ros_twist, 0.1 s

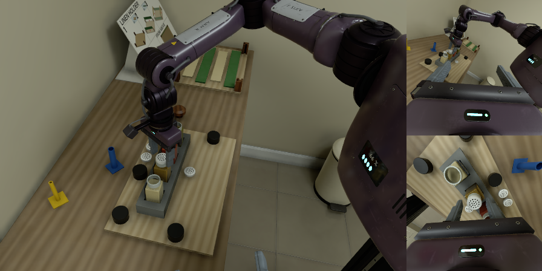R 449 -361 137, 0 0 -100, 61 -79 0, 55. L 396 68 370, -18 -97 -16, -90 9 44, 110. Camera 473 238 805, -16 -70 -70, -99 16 7

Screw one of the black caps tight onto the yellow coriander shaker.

right_twist: {linear: {x: 0.001, y: 0.069, z: 0.145}, angular: {x: 0.00, y: 0.01, z: 0.51}}
right_gripper: {position: 0.055}
left_twist: {linear: {x: 0.003, y: -0.004, z: -0.001}, angular: {x: 0.00, y: 0.00, z: 0.00}}
left_gripper: {position: 0.110}
